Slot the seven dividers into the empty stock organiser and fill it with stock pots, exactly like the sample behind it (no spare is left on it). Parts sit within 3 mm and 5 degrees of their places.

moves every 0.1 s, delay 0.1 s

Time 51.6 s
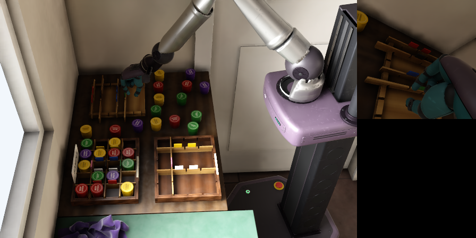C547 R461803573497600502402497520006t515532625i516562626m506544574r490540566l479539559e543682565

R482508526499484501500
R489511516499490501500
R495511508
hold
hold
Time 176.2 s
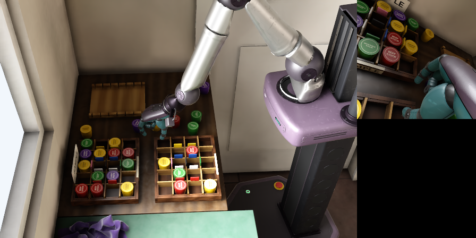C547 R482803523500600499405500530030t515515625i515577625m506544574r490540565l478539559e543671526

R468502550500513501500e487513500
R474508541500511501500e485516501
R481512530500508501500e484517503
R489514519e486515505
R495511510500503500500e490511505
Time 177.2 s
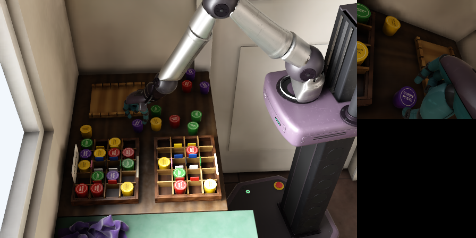C547 R469808542500600500412500547030t515515625i515577625m506544574r490540565l478539559e536678528

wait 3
R501500500
hold
hold
R502505500
R502510500
R502513500
R501513500
R501509500
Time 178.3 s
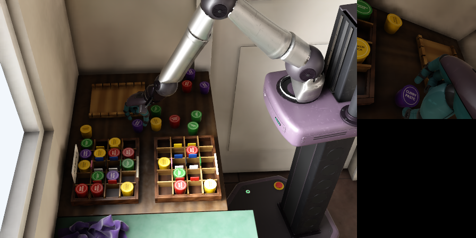C547 R470812542500600500412500547030t515515625i515577625m506544574r490540565l478539559e533681530

R501506500
R501502501501500500500
hold
hold
hold
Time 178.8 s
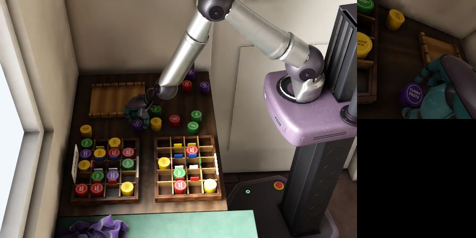C547 R470814542500600500412500547030t515515625i515577625m506544574r490540565l478539559e533682530

Rt500505500i500496500
hold
Rt500505500i500496500
R501500500t500505500i500496500
Ri500496500
Rt500501500i500499500
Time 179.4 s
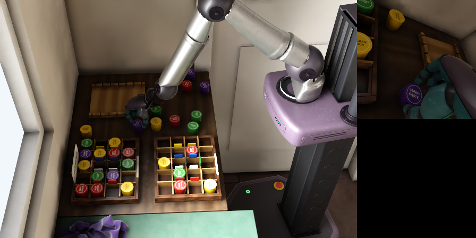C547 R470814542500600501412500547022t515521625i515573625m507544573r490540565l479539559e533682530

Rt500505499i500495499m500500499r500501499l501500499
Ri501495499m500500497r500500497l501500497
R501499500t501507499i501494499
R501497500m500500497r500500497
R501494500m500500497r500500497l500500498
R501488501t500506499m500500497l500500498
R501482500m500500497r500501498l500501498
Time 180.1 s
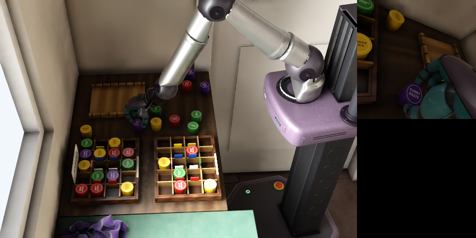C547 R470812542500600500412500547022t515522625i515572625m507544569r490540561l479539555e533681530

R501471500
R502463498500499500500
R507463492500497500500m500500499r500501499l500500499
R513470484500494500500
R522481473500490500500
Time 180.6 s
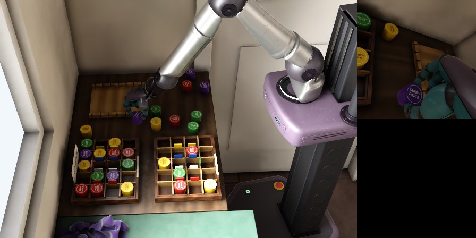C547 R472799539500600501410500543022t515522625i515572625m507544566r490541559l478540554e542672522

R529491463500486500500
R535497454500483500500
R538499449500481500500
R538499447499480500500
R537499449499481500500
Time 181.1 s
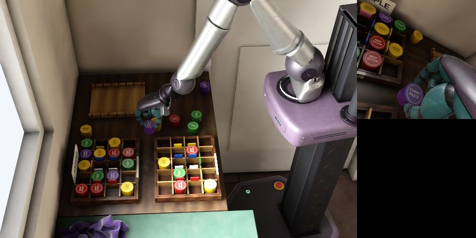C547 R485797521500600501402500522022t515522625i515572625m507544566r490541559l478540554e549665526

R532500457499484500500
R526502466500488500500e502498502
R517505479500492500500e497502503
R509507489
R504506496499498500500
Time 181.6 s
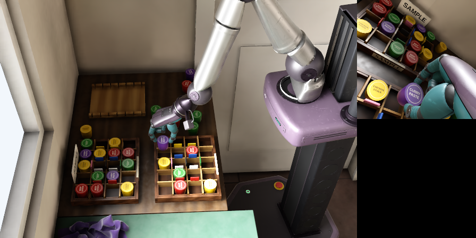C547 R494799507500600501400500505022t515522625i515572625m507544566r490541559l478540554e549665527

hold
hold
hold
hold
R501504501500501500500
R501510501500502500500
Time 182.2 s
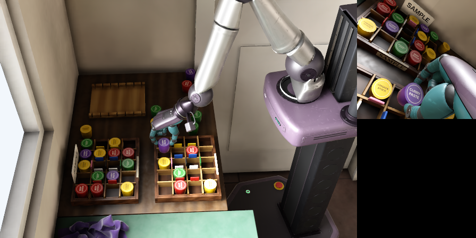C547 R495800507500600500400500504022t515522625i515572625m507544566r490541559l478540554e548666528

R500517501
R500522501
R501522501
R501520501t501506499
R501515501
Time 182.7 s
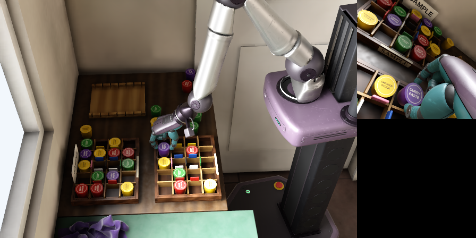C547 R494807507500600500400500506022t515522625i515572625m507544566r490541559l478540554e541673528

R501511501
R501507501
R501503500
hold
hold
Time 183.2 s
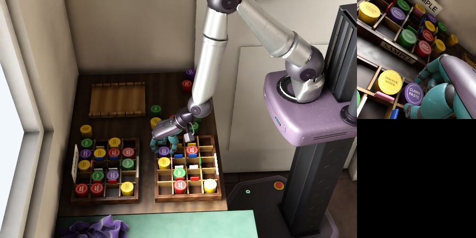C547 R495811507500600500400500506021t515522624i515572625m507544566r490541559l478540554e538675529

Rt501503500i500497500
Rt500499500i500499500
Rt500498500i500502500
Rt500496500i500504500
Rt500496500i500505500
Ri500502500
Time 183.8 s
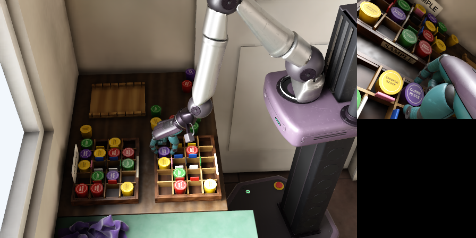C547 R495811507500600500400500506027t515518625i515576625m507544566r490541559l478540554e538675529

Rt500497500
Ri501500500m500500504r500499503l500499502
R501496501i500501500m500500506r500498503l501498503
R501489501m500500506r500498503l501498503
R500481502m500500504r500499503l501499502
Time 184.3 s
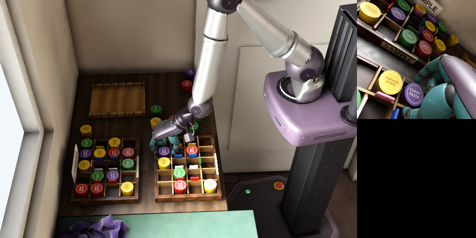C547 R495810507500600500400500506030t515516625i515578625m507544572r490540562l479538556e539674529

R500476505500501500500l500500502
R498478513500504500500
R495486524500508500500r500500502
R492493539500512500500m500500501r500501501l500501501
R489497552500516500500r500501501
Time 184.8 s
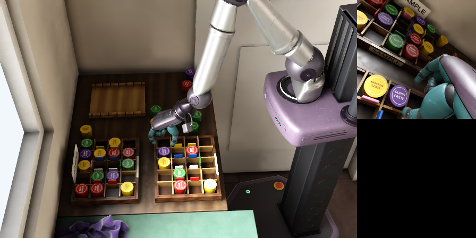C547 R493803514500600500401500513030t515516625i515578625m507544574r490539565l479538558e545668529

R487499561500518500500r500501501l500501501e500500519
R486499564500520500500e499502519
R487503560500519500500
R490508551500516500500
R493513537500511500500
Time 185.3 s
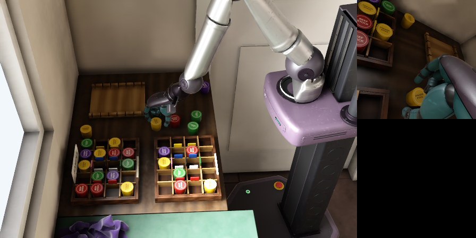C547 R487804538500600500408500539030t515516625i515578625m507544574r490540566l479539559e544670537

R496515523500507500500
R498512513500504500500
hold
hold
hold
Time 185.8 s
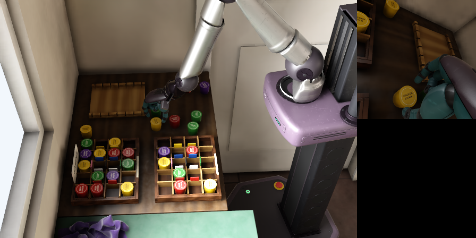C547 R486809544500600500411500545030t515516625i515578625m507544574r490540566l479539559e541673540

hold
R501505500
R500510500500500501500
R500513500
R500512500
R501509500
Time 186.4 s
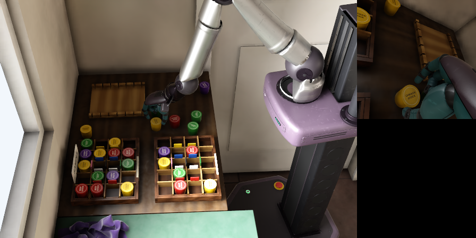C547 R486813544500600500411500545030t515516625i515578625m507544574r490540566l479539559e538677542

R501506500
hold
hold
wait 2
Rt500505500i500495500
hold
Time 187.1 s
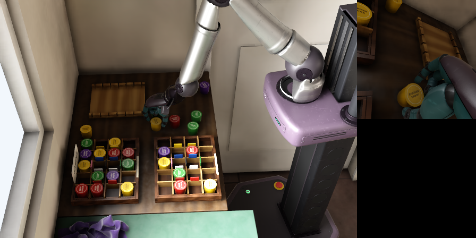C547 R486814544500600500411500545029t515516625i515577625m507544574r490540566l479539559e537678542

Rt500505500i500495500
Rt500505500i500495500
hold
Rt500501500i500499500
Rt500506499i500495499m500500498r500500498l500500499
Rm500500497r500500497l501500497
R501498500t500507499i500493499m500500497
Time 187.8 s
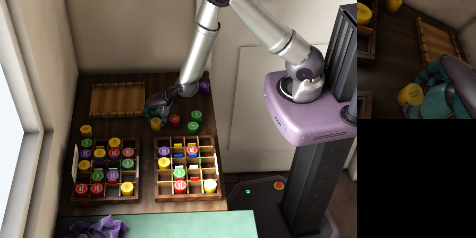C547 R486814544500600500411500545022t515521625i515572625m507544573r491540564l479539558e537678542

R501496500i501493499m500500497r500500497
R501491500m500500497r499500497l500500498
R501486500m500500497l500500498
R501477500
R502467500m500500497r500501498l500501498
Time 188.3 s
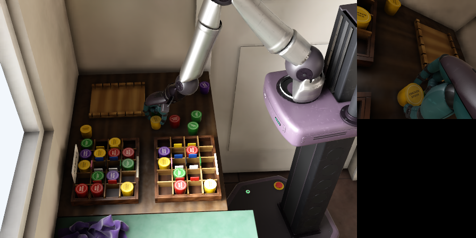C547 R486809544500600500411500545022t515521625i515572625m507544568r490540561l479539555e540675541

R504462496500501500500
R508465488500503500500
R514475477500505500500e521480468
R520486465500507500500e516487466
R526494455500510500500e512492464
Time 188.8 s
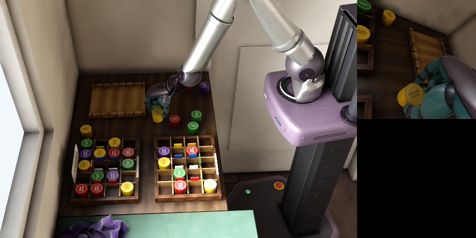C547 R491797536499600500413499550022t515521625i515572625m507544566r490541559l478540553e550665529

R530498448500512500500e510495463
R532500445500512499500e509497465
R532500445500512499500e507499469
R529500451500511499500
R525501460500509499500
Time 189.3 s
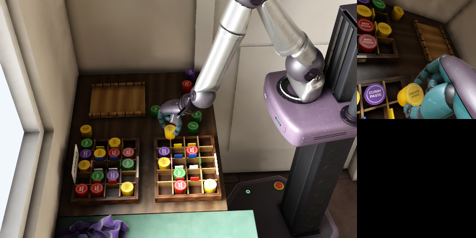C547 R503797513499600500423500564022t515521625i515572625m507544566r490541559l478540553e553663515

R518503472500506500500
R510506484500504500500
R505507492
hold
hold
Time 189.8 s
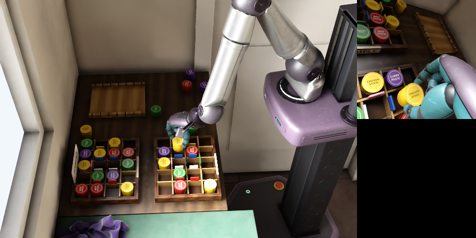C547 R506799507499600500426499568022t515521625i515572625m507544566r490541559l478540553e552665511

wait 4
R500500502
hold
hold
hold
R501504502
R501511502
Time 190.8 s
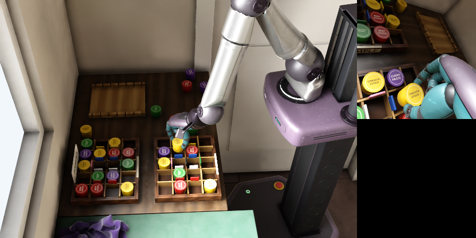C547 R506800507499600500426500568022t515521625i515572625m507544566r490541559l478540553e552665511

R501518502
R501522501
R501522501
R501519501
R501515501
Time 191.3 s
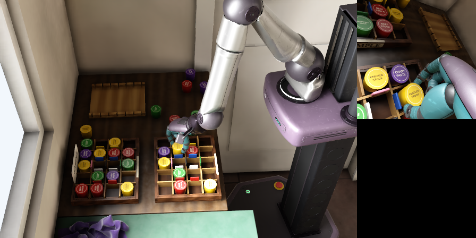C547 R506808508500600500426500568022t515521625i515572625m507544566r490541559l478540553e545672507

R501511501
R501507501
Rt502507499r500501500
hold
hold
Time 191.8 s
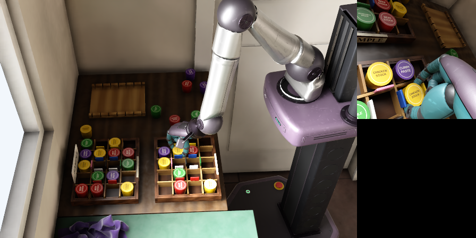C547 R506811508500600500426500568021t514522625i515572625m507544566r490542559l478540553e543674506

hold
R500501500
R500501499500501500500
R500501499500502500500
hold
R500502500t504507499
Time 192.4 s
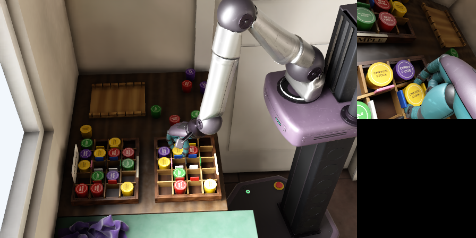C547 R506811508500600500427500569021t513522624i515572625m507544566r490542559l478540553e543674506

R500503500
hold
hold
Rt504505499i500495499
Rt501502500i500498500
Rt500499500i500501500
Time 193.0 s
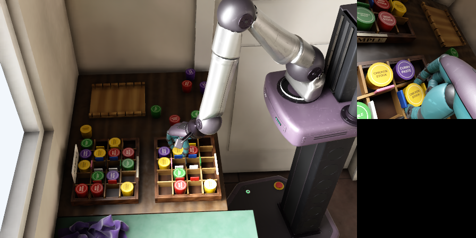C547 R506811508500600499427501569022t513521624i515572625m507544566r490542559l478540553e543674506

Rt500497500i500503500
R501503500t500494500i500506500
Rt502493500i501507500m500500504r500499503l500499502
Rt503492501i501508500m500500506r500498503l501498503
Ri500509500m500500506r500498504l501498503
